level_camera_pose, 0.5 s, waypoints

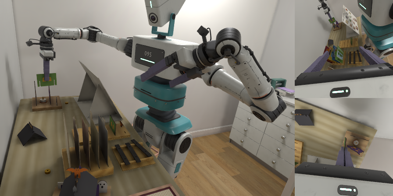R -548 378 1155, -5 100 -4, -58 0 82, 2. L 62 194 689, -60 61 52, 77 26 58, 128. Base. Camera 1398, 4 36 93, 99 -10 0
R363595539495600496442500582002 L515548422440561552577526558128 B500500500

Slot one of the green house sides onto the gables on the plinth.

R353608545494600497455500589000
